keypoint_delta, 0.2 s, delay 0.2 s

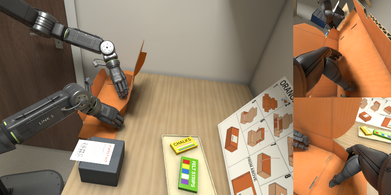R -106 554 597, -10 85 52, 98 18 -11, 81, tips 13 -10 103, 18 89 104, 3 89 105, -10 90 102, -23 85 87. L -86 577 797, 26 97 1, -30 7 95, 81, tips 12 12 102, 18 -89 104, 4 -90 105, -10 -90 102, -23 -88 86. Base. Camera 1442, 4 60 80, 100 -7 0

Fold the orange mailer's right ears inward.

R496501502500501501500501501t500500500i500500500m500500500r500499500l499503498 L499510505503502484498496498t507495501i500500500m500501500r500500500l499499500 B500500500
